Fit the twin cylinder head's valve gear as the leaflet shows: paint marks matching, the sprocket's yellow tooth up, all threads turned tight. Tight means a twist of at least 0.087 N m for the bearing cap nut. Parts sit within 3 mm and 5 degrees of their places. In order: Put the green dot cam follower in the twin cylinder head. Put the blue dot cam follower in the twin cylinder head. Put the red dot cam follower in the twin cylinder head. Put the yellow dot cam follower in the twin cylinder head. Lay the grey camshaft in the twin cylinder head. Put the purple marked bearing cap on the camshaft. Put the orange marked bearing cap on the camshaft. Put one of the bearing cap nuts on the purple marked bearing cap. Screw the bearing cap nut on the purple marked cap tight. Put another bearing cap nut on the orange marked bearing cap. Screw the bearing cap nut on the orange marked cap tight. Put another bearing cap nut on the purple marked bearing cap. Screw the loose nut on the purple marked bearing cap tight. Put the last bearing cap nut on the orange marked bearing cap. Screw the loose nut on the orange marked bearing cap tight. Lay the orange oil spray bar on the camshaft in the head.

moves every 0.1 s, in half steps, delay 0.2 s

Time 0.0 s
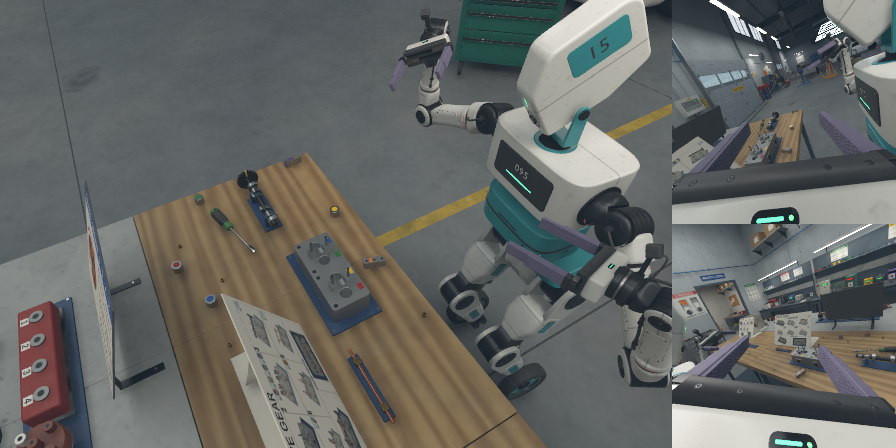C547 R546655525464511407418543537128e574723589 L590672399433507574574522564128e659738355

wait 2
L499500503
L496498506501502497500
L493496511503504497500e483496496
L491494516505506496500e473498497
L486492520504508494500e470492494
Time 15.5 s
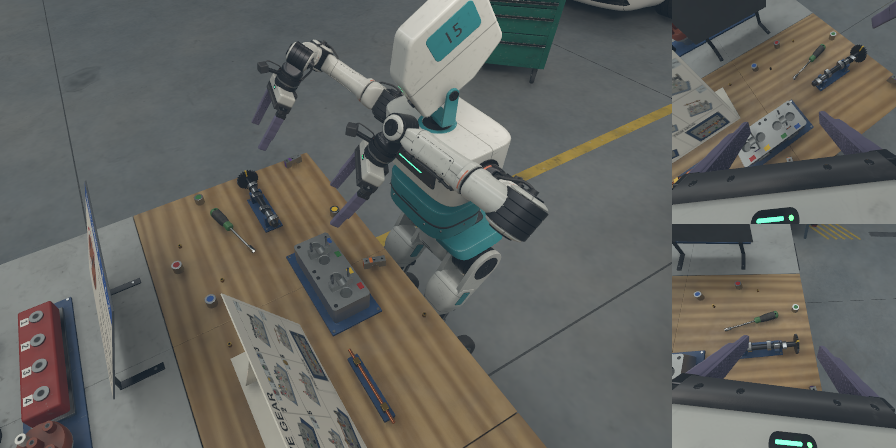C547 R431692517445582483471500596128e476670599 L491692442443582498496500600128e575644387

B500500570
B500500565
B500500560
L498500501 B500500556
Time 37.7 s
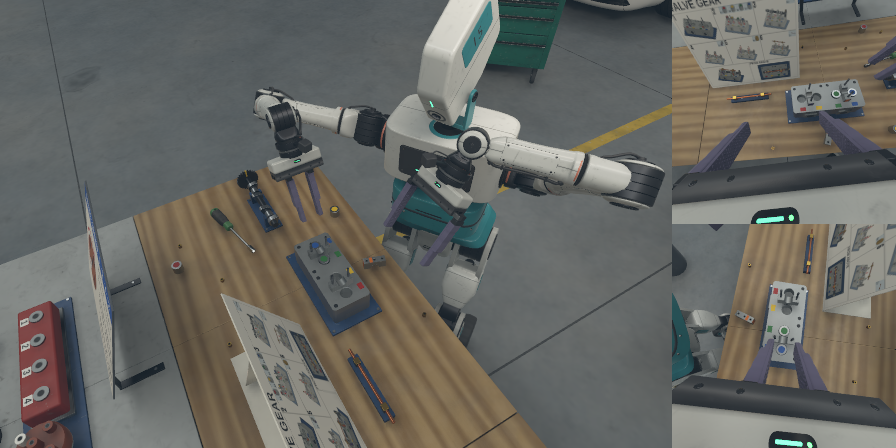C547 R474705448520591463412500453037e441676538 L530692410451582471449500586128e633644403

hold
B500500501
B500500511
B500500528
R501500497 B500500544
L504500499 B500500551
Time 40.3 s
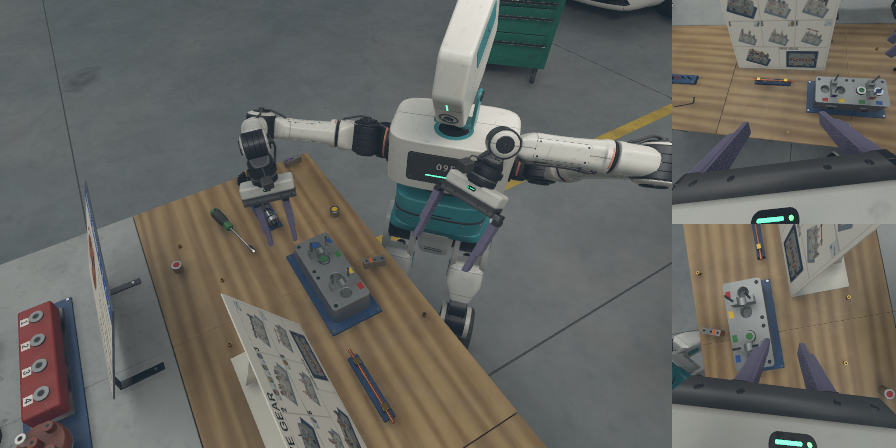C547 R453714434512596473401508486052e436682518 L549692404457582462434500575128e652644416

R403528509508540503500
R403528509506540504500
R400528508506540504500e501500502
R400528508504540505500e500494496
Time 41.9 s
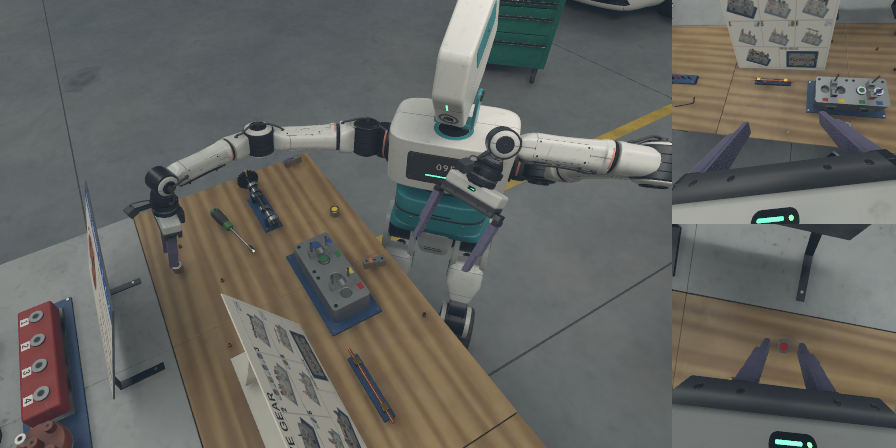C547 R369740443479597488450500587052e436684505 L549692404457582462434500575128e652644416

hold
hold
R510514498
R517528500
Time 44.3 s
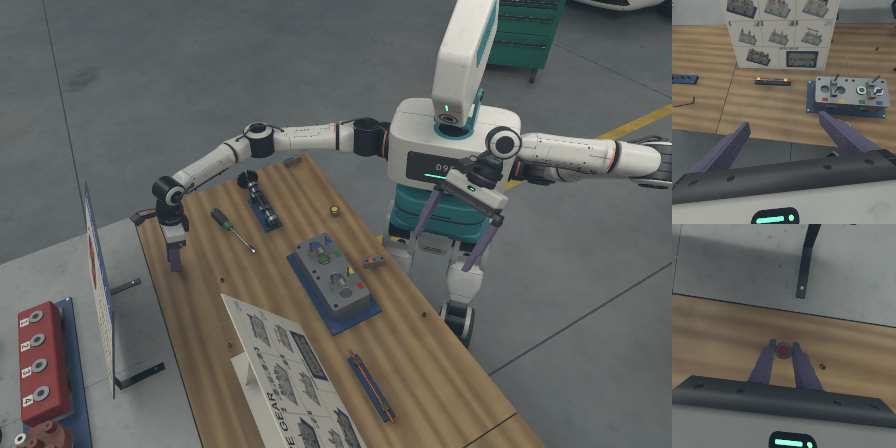C547 R370746443477596487451500587030e436686507 L549692404457582462434500575128e652644416

R595466475499466498500
R601470473499464498500
R603472472501462497500
R605472471501462497500
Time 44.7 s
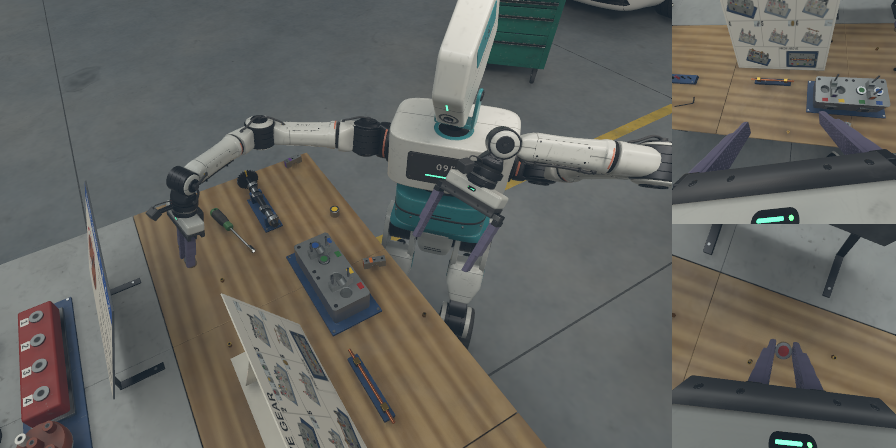C547 R386736438479596483434500576030e436684514 L549692404457582462434500575128e652644416

R603472472501464497500
R603472472499464498500
R603470472499462498500
R603470472501462497500e501484480
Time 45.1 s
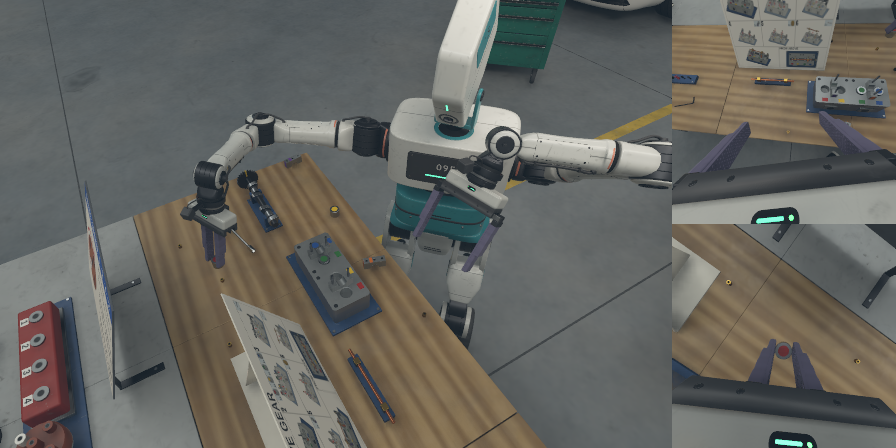C547 R409730431485596478416499554030e436684517 L549692404457582462434500575128e652644416

R603472472501464497500e502480476
R603472472499464498500e502482471
R603470472499464498500e503482469
R603470474501464497500
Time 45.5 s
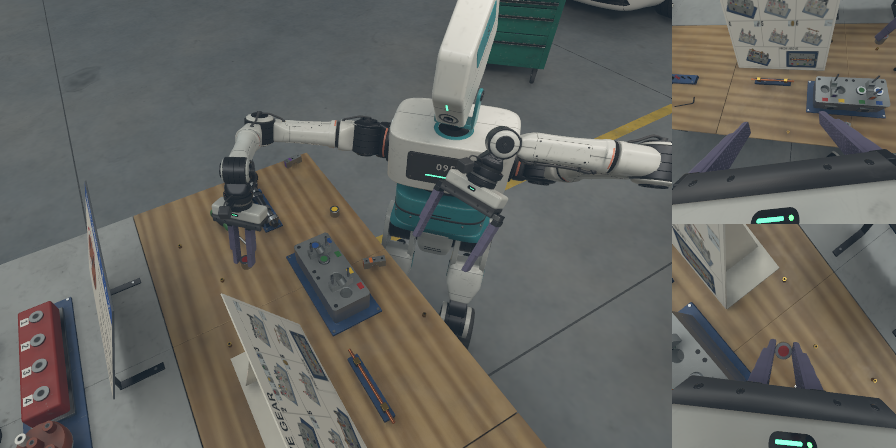C547 R432724425492597475404499528030e436681513 L549692404457582462434500575128e652644416

R602472474501464497500
R601472473500462500500
R602474474500462500500
R603476474499464498500e517470449
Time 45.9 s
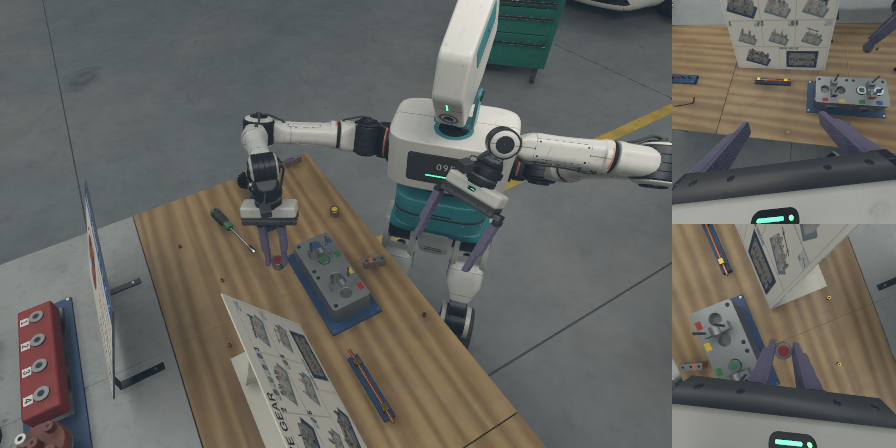C547 R455717418500597474400500501030e437677504 L549692404457582462434500575128e652644416

R603482474499464498500
R603490474499464498500
R600504475499466498500
R578526481499474498500
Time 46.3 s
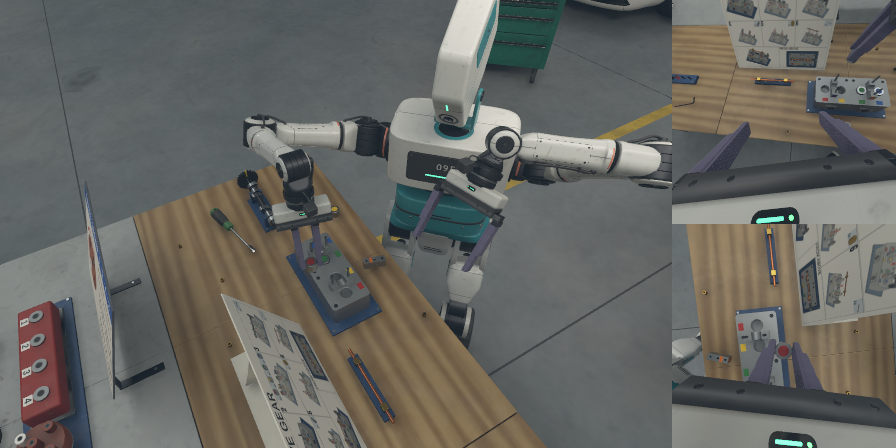C547 R478712412507597475404500472030e441671492 L549692404457582462434500575128e652644416

R551546487500484500500
R523554493499492498500
R506552500
R500532500
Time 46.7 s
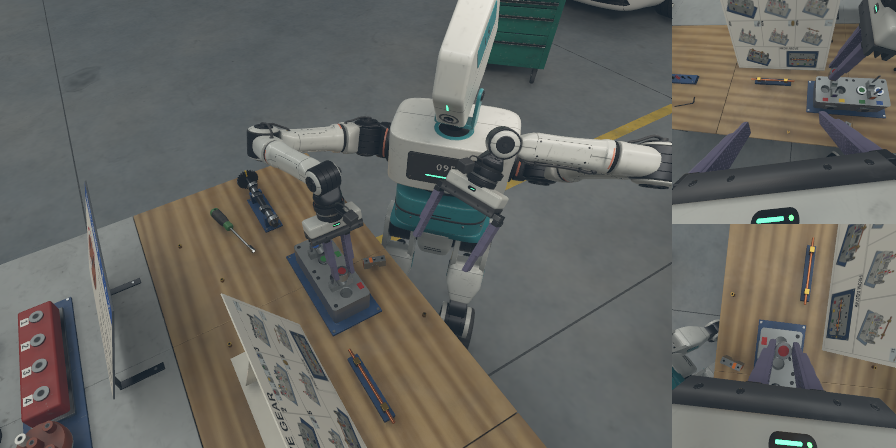C547 R495717407512597478412500453030e444671482 L549692404457582462434500575128e652644416

hold
hold
hold
R498506501
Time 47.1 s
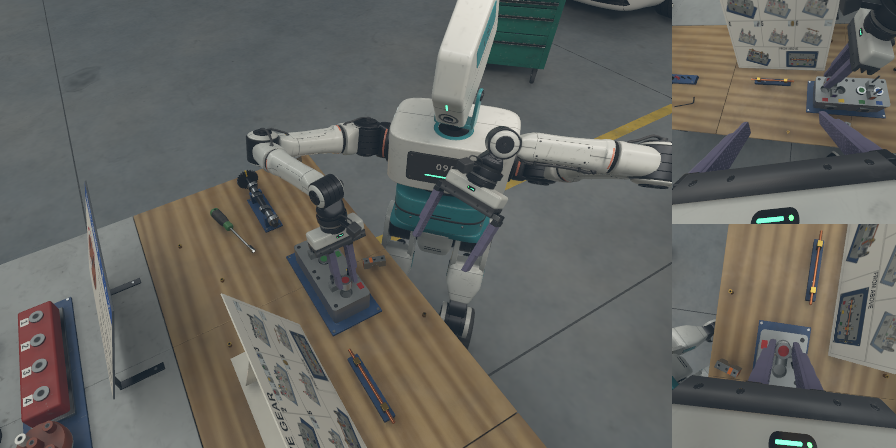C547 R496725407513597477412501452030e443674482 L549692404457582462434500575128e652644416

R500512500
R501524502
R501532502
R498530501
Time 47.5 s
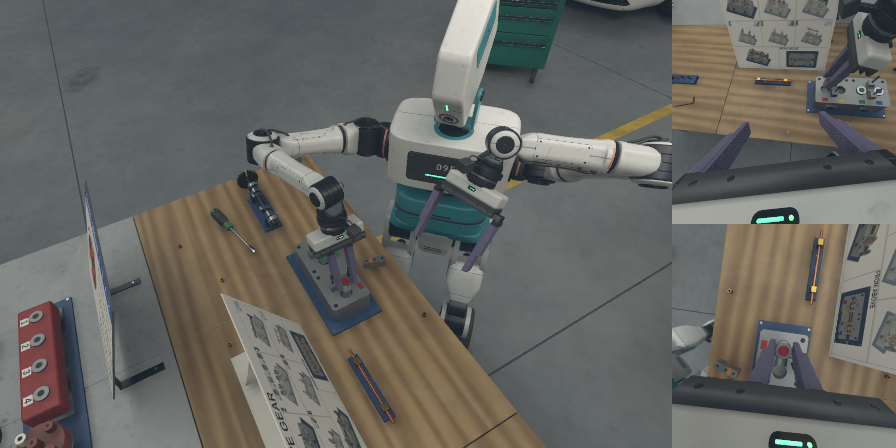C547 R496727407513597477412501452030e443674482 L549692404457582462434500575128e652644416

R500526500e499502503
R500524500
R500522500
hold
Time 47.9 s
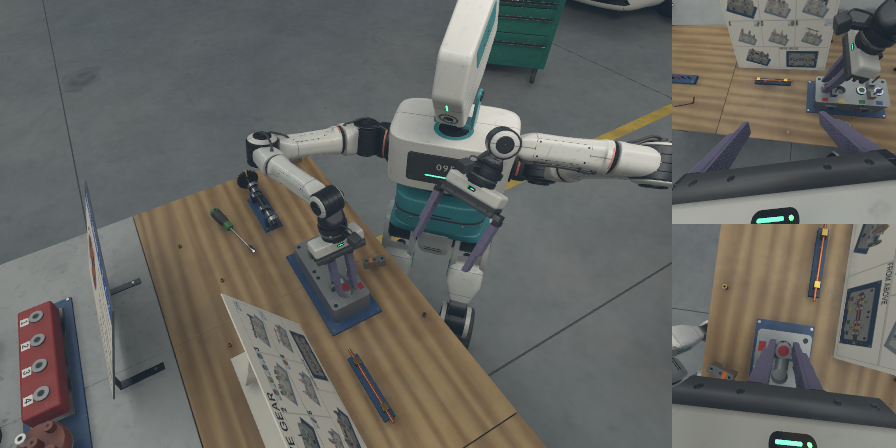C547 R496733407513597477412501452030e443676482 L549692404457582462434500575128e652644416

R500502500
hold
hold
R500500500500500500510
R500500500500500500507
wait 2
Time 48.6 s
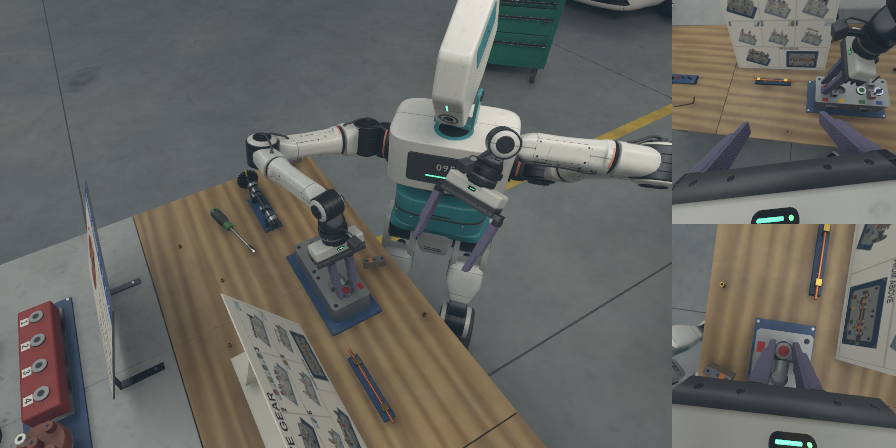C547 R496736407513597477412501452030e442677482 L549692404457582462434500575128e652644416

hold
hold
hold
hold
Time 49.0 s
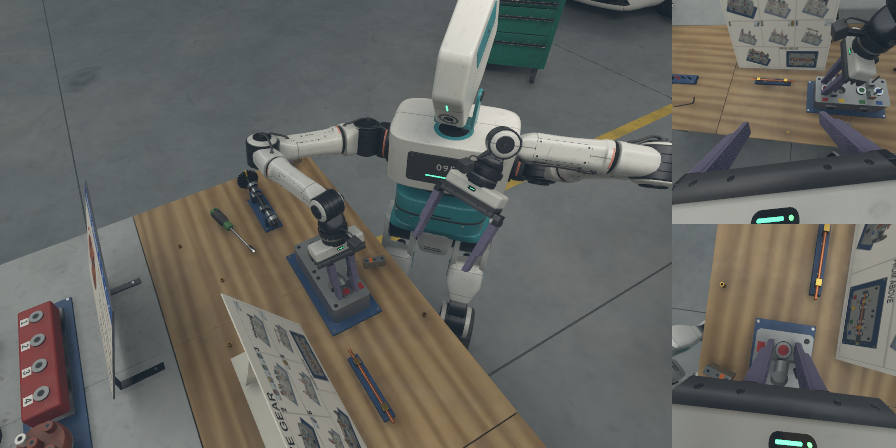C547 R496736407513597477412501452037e442677482 L549692404457582462434500575128e652644416

R500478500
R500452500
R500432500
R500424500
R502422499
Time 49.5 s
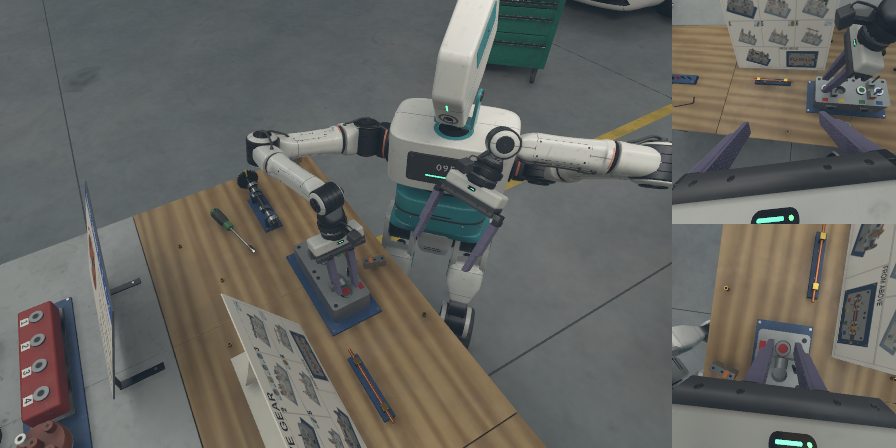C547 R496729407513597477412501452037e443676482 L549692404457582462434500575128e652644416

R502432499
R500460500
hold
hold
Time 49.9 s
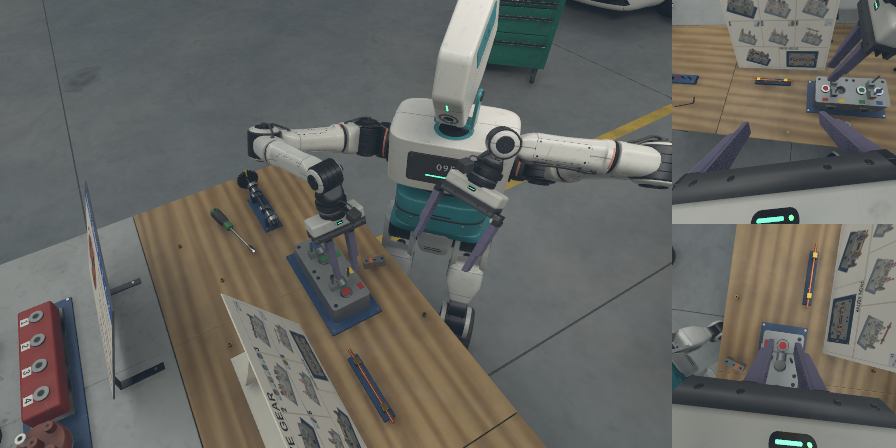C547 R496713407513597477412501452037e445670481 L549692404457582462434500575128e652644416

hold
B500500499
B500500494
B500500484
B500500471
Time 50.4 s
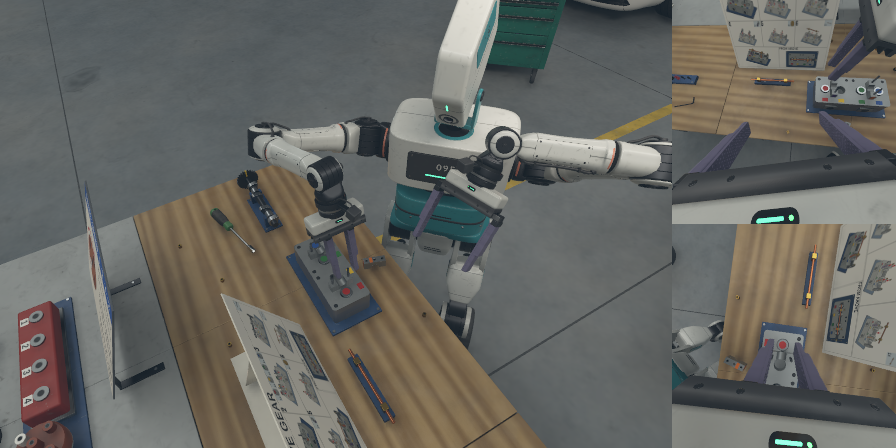C547 R496713407513597477412501453037e445669481 L549692404457582462434500575128e652644416

R498500501 L498500501 B500500460
B500500451
R498500501 L498500501 B500500442
R499500503 B500500435
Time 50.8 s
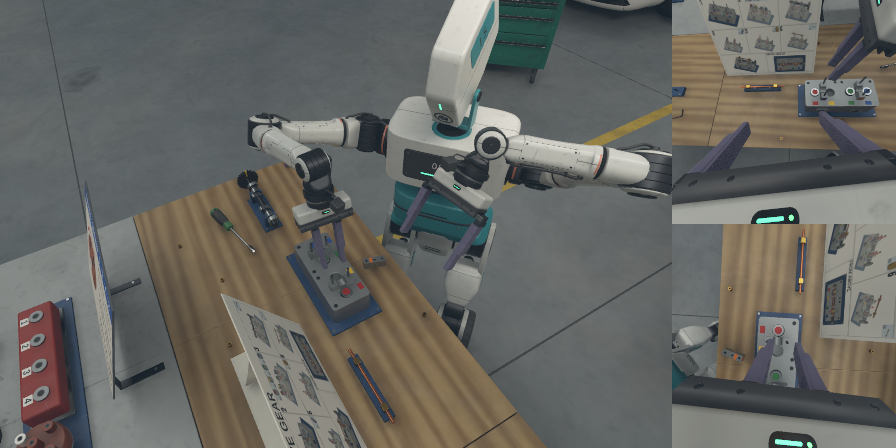C547 R486713416510597476408501462037e444669492 L539692407454582467442500581128e644644410

B500500430
B500500427
B500500426
B500500426
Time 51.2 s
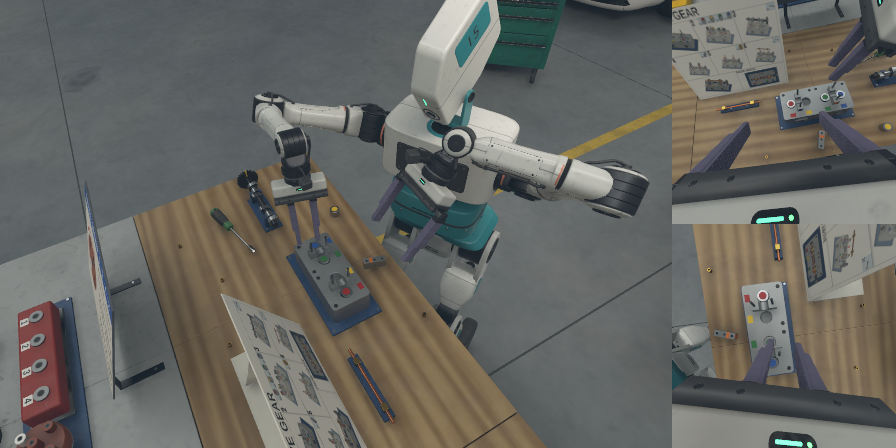C547 R470713436505597474402501482037e444669518 L519692416448582477460500591128e624644398

B500500428
B500500432
B500500438
L500500500 B500500445
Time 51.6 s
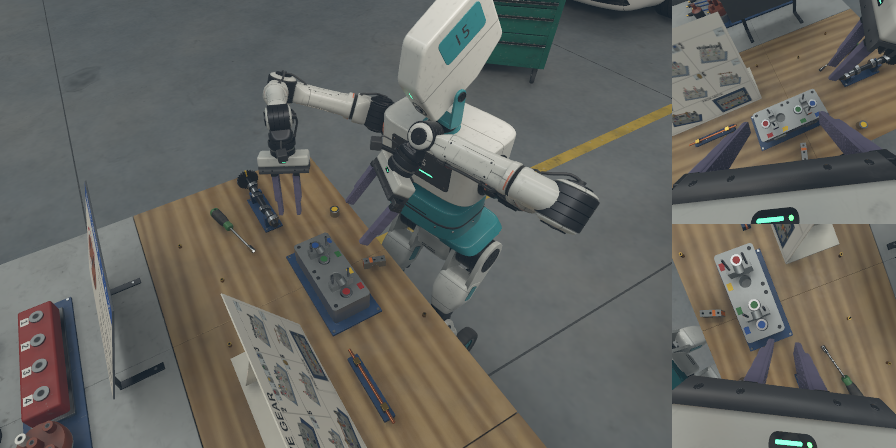C547 R457713462499597474400501504037e450669548 L501692431444582489481500598128e598644390

B500500454
B500500465
R499500498 B500500476
L501500497 B500500487
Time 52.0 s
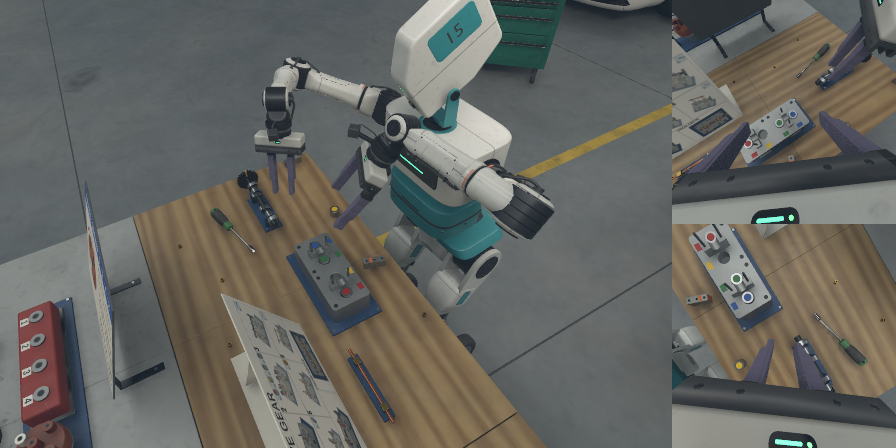C547 R452713481495596474402501520037e460669569 L490692444443582498497500600128e578644387

R501500497
hold
L502500499
hold
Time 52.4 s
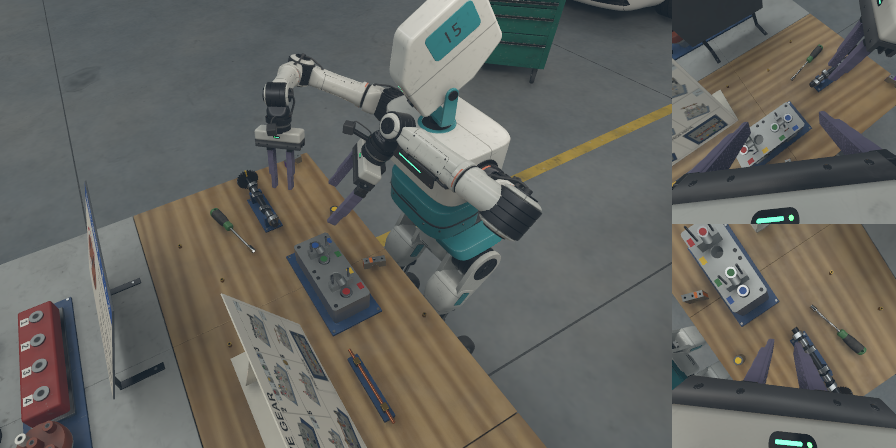C547 R451713485494597475403501524037e463669574 L488692447443582500501500600128e572644387

hold
hold
R480498527500526506513 L500520522497508493460
R457498557500554511500 L497540544495518487460
R442496578497562514500 L494556564494520485460
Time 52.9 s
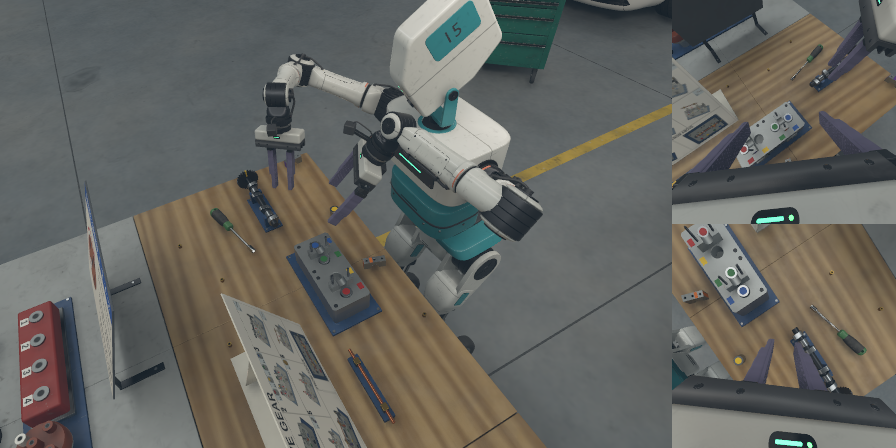C547 R451713486493597475404500526037e463669574 L488693447443582501502500600128e572644387

R436496586495560515500 L492566574494520485460
R436494591493560515500 L492568576495522487460
R434494591489560517500 L494568575495522487470
R435494589487558518500 L495568577497522486500
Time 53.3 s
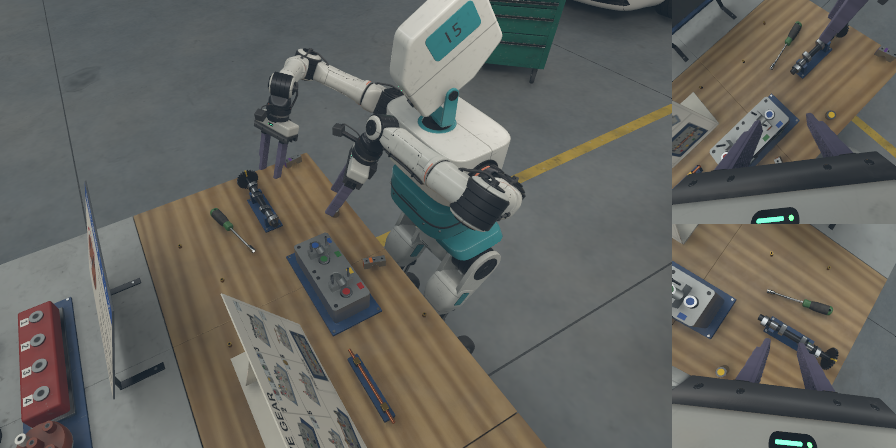C547 R438712503472594480426492567050e467671586 L487706462454589505518504598072e560644393

R435494589486558518500e534520556 L493568578497522486500e434516551
R438492585482556520500 L492568576499522487500e437520554
R447492576479550519500 L494568575499522487500
R469496544487532511500 L494568575499522487500
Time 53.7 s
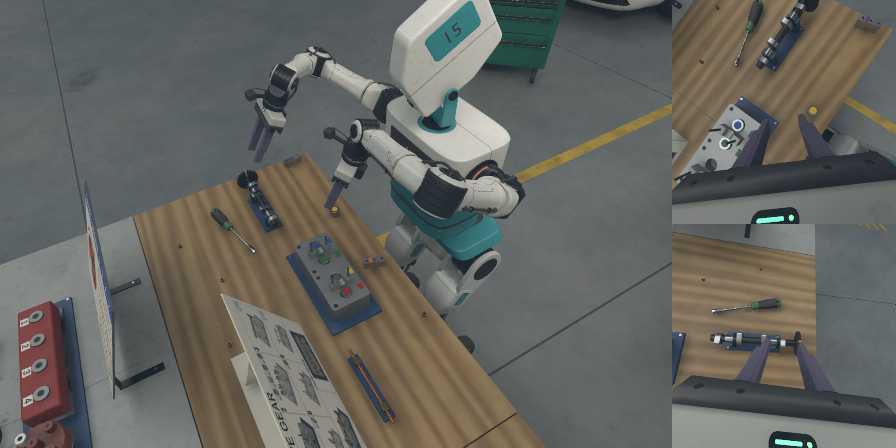C547 R424710524452587487465494594050e475676599 L486722479465593508535504594052e544647405

R490498512 L495568570500522489500
L495562549502516493500
L497552527500510496500
L501528513
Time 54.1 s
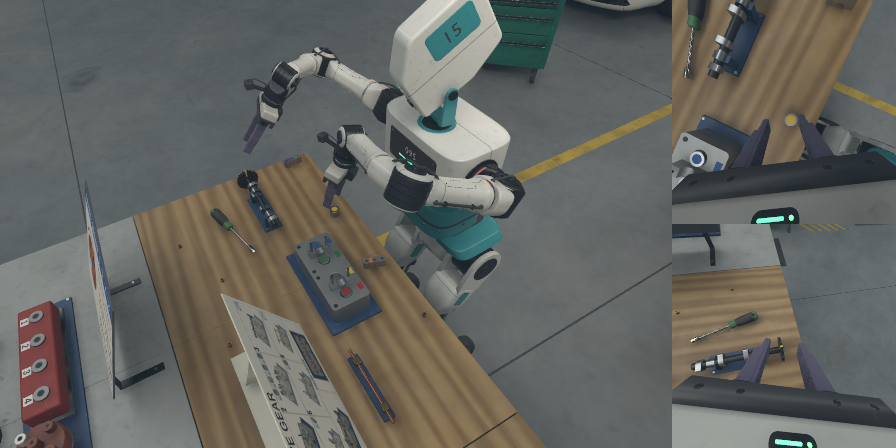C547 R418709532444582491484500599050e479679605 L485737495476596513550501587052e530655417

hold
R500500500
hold
hold
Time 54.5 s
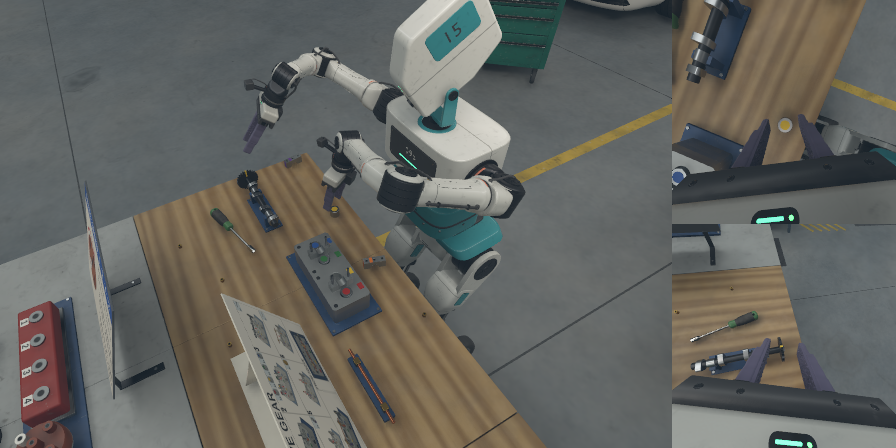C547 R418709532444582491484500599050e479679605 L485742497478597513552500585052e527659421

hold
L500516500
L500532500
L500536500501502497500
L500530500
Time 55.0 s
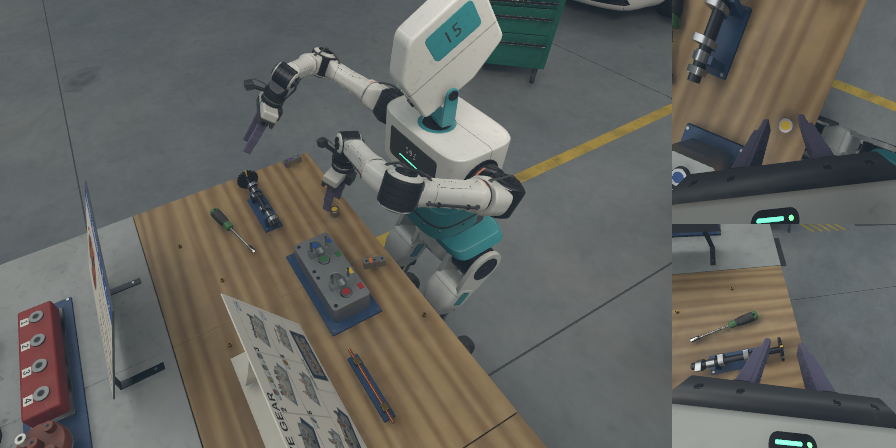C547 R418709532444582491484500599050e479679605 L485744497477597513552500585052e526660421

L501516502500500500500
hold
hold
hold
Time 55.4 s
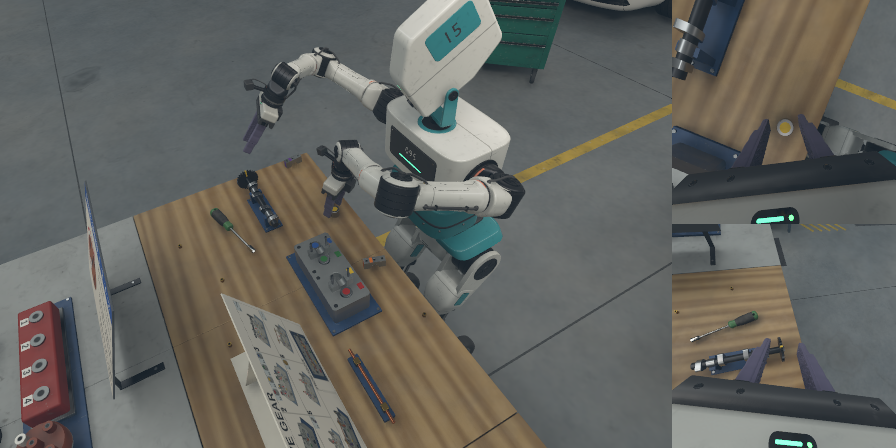C547 R418709532444582491484500599050e479679605 L485750497479597514553499585052e525663421

L499500498500500500460
L499500498500500500460
L500500500500500500460
hold
L500500500500500500464
hold
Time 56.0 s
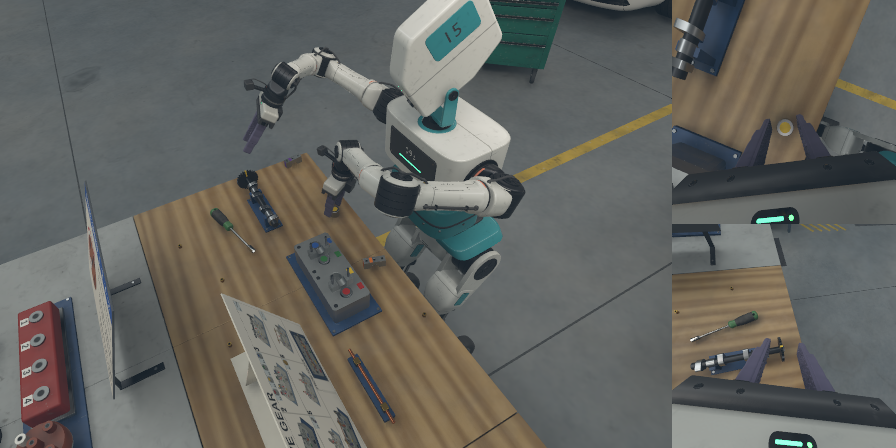C547 R418709532444582491484500599050e479679605 L485750497478597514553500585035e525663421

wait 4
L500484500
L500464496500502500500
L502444476500506500500
L504434454500510500500
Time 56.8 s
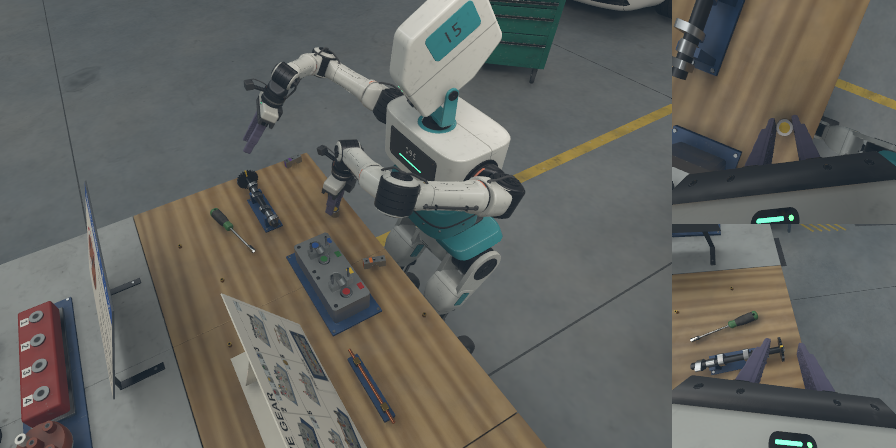C547 R418709532444582491484500599050e479679605 L485748497478597514553500585030e525662421

L505434434500514500500
L504438419500518500500
L504442415499520498500
L504442413499518498500
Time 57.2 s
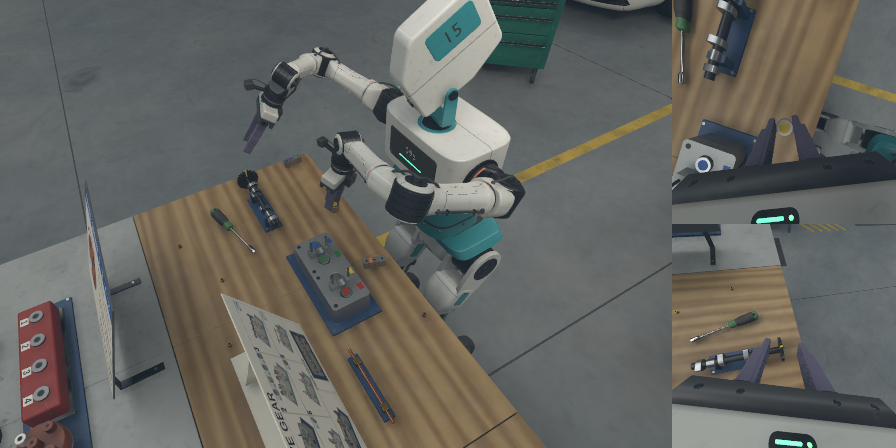C547 R418709532444582491484500599050e479679605 L485735488479596515559500581030e532658411

L504442413500518500500
L504444413500520500500
L505452411497520499500e548502458
L505460406497518499500e547504461
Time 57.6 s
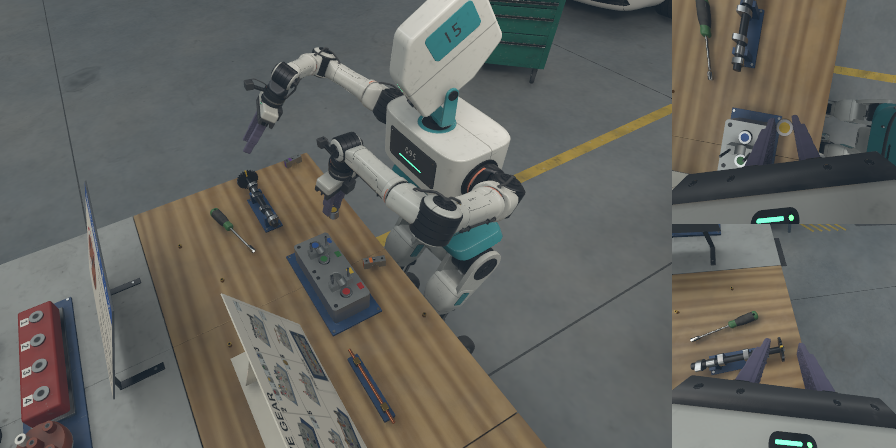C547 R418709532444582491484500599050e479679605 L486722468481596519570500571030e543659395

L505472400498518501500e545514461
L504484398500518500500e542522463
L504496398500518500500e539522468
L504508402500518500500
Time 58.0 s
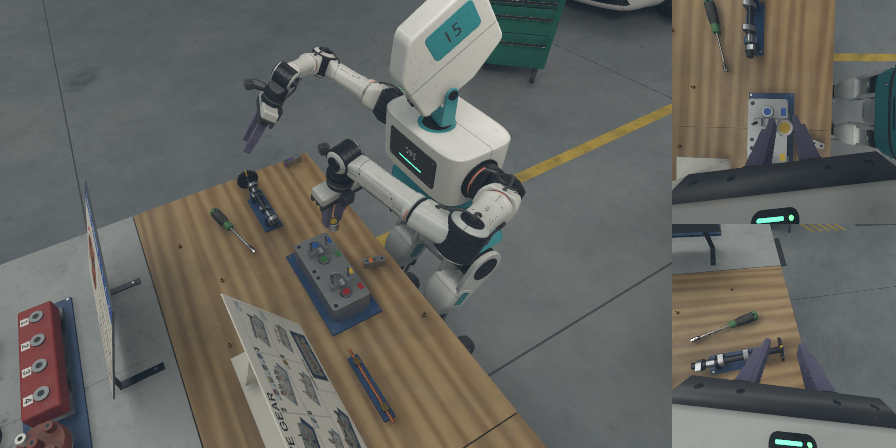C547 R418709532444582491484500599050e479679605 L487713447484596521580500560030e554661386

L503528422497514499500
L502544448497508499500
L501554474498504501500
L500552494
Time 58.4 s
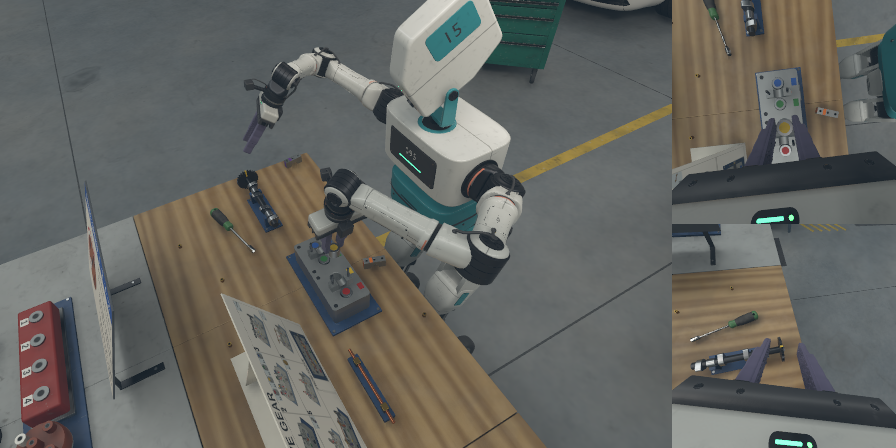C547 R418709532444582491484500599050e479679605 L487715427487596523587500549030e562667379

L500532500
hold
hold
hold
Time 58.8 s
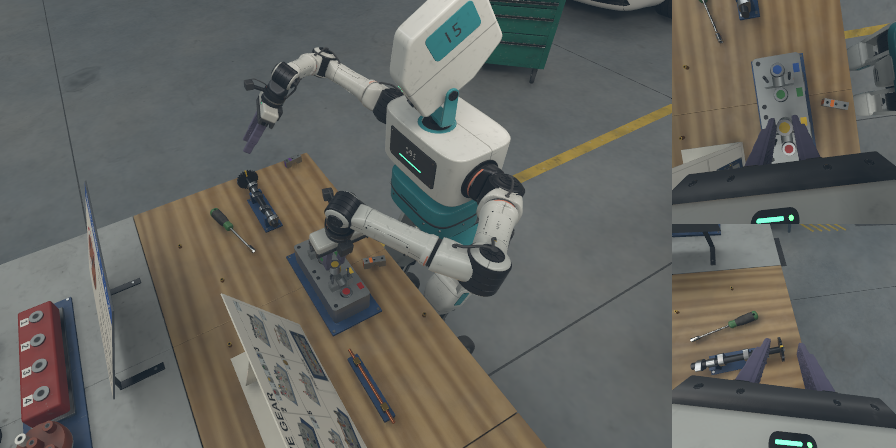C547 R418709532444582491484500599050e479679605 L487725423487597523588500547030e563672377

L500504500
L499510498
L499520498
L500526500
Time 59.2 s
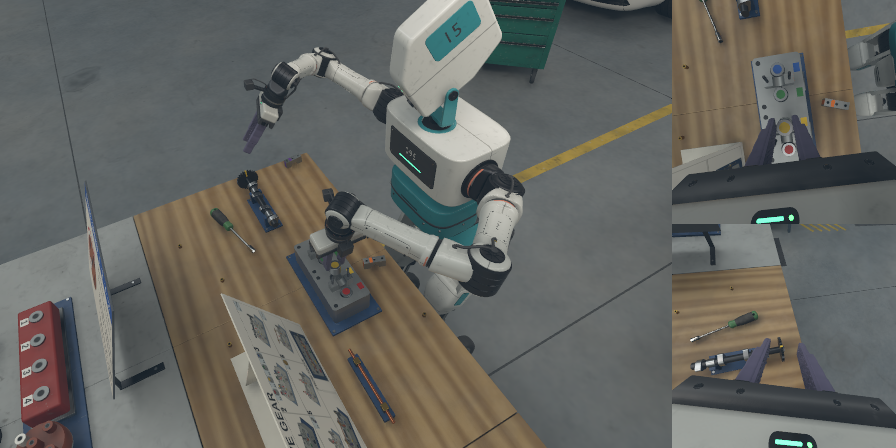C547 R418709532444582491484500599050e479679605 L487726423487597523588500547030e563672376

L503526501
L500522500
L500520500
L500520500
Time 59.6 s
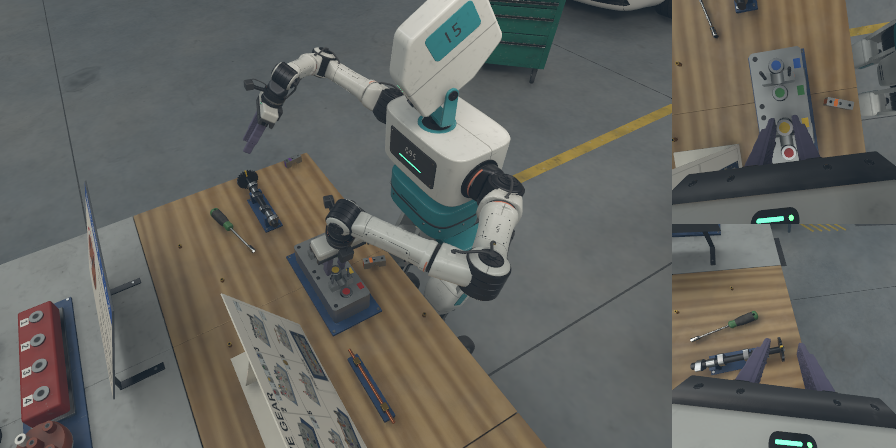C547 R418709532444582491484500599050e479679605 L488731423487597523588501547030e563675376

L500520500
L500518500
L500510500
hold
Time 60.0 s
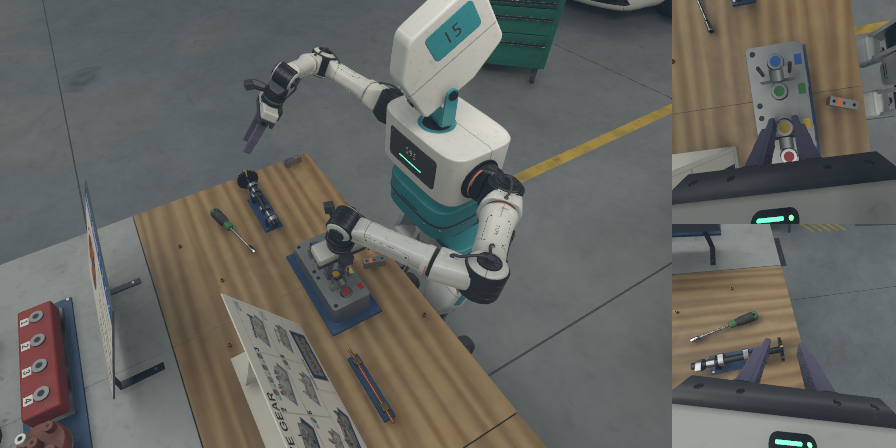C547 R418709532444582491484500599050e479679605 L488736423487597523588500547030e563677375

hold
hold
L500500500500500500510
L500500500500500500507
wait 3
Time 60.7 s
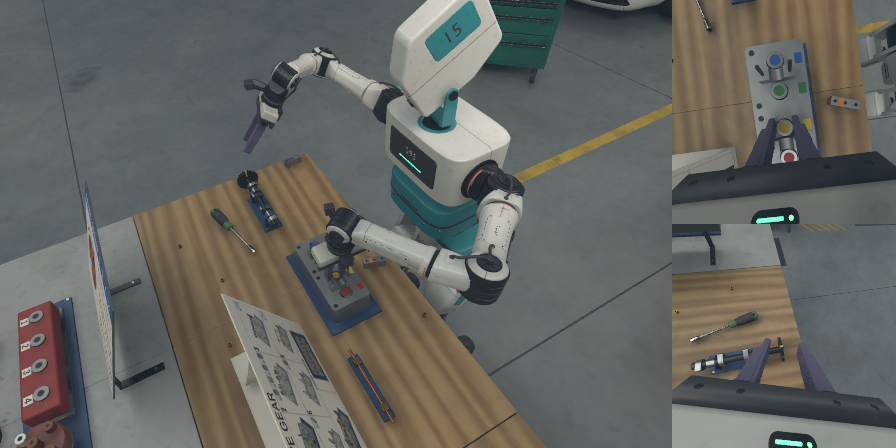C547 R418709532444582491484500599050e479679605 L487737423487597523588500547030e564677375

hold
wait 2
R503506492513476501506 L500474500
R505514485525454503500 L500448500
R508518482529446504500 L501428497e499464509
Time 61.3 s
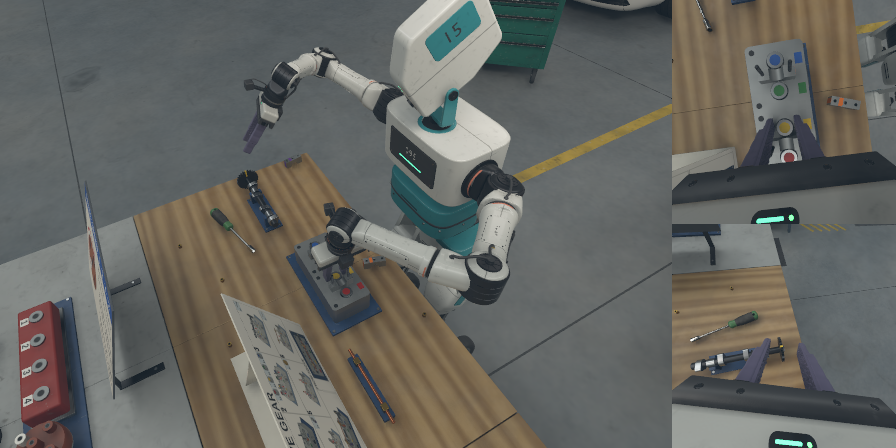C547 R418709532444582491484500599050e479679605 L487736423487597523588500547037e564677375

R510522477529446504500 L503422490500496500513
R511526472528446506500 L514434469496480500500
R513528472528444506500 L526456445490462497500
R513526472528444506500 L533476430489448500500
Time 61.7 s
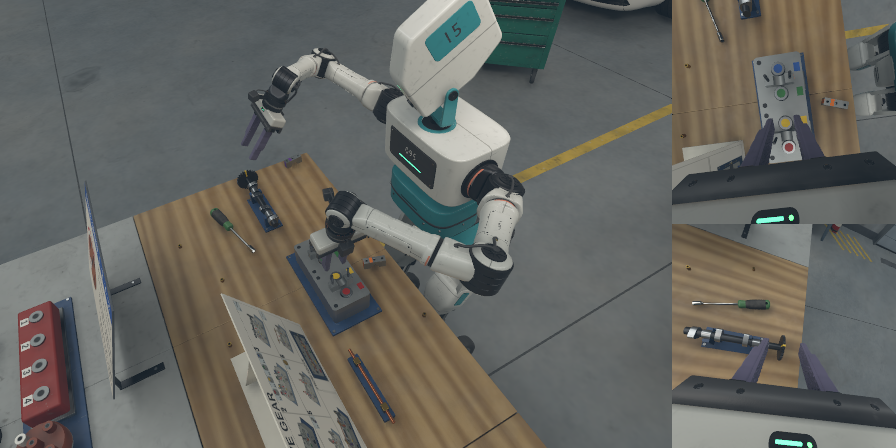C547 R420713528446583487448479583056e478680604 L488722422487597522587501548037e564671377

R513528472528446506500 L534488425488442502500
R513528472526446507500e495496493 L534492425489442504500
R512528470526444507500 L534494425489442506500
R513528472525444510500 L534494425490440508500
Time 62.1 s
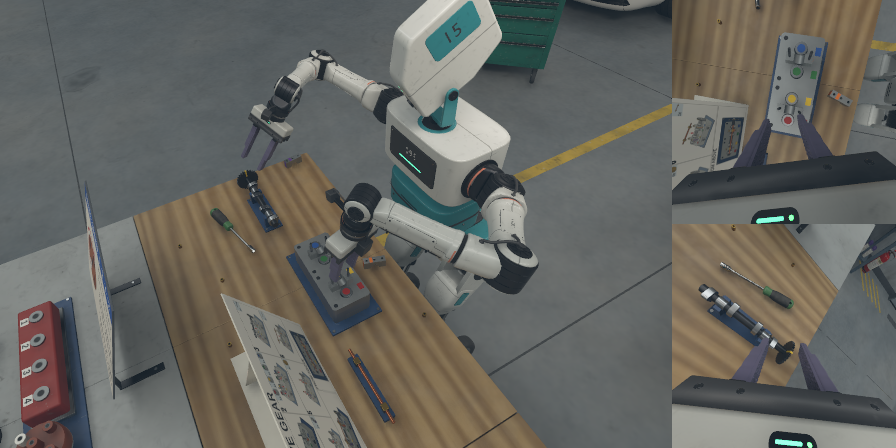C547 R422719521448584483421461548056e477681603 L494715408480598509564506577050e575667374

R513530472525446510500 L533492423491440510500e555500494
R512528474525446510500 L536492425492442514500e556504496
R510528477525446510500 L536492425493444515500e556512496
R509536479521452509500 L534492425494444517500e552516497
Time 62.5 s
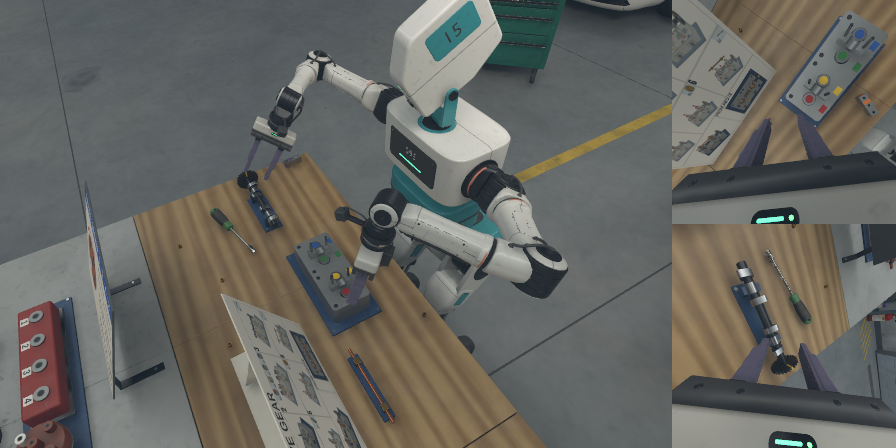C547 R425726515451585479413450502056e476680601 L502714391474596491522515596050e588668372

R507542485516460509500 L534490425495444521500
R503526492508478505500 L534490425496444523500
R501508497503494501500 L534490425495446526500
L533490430495446527500
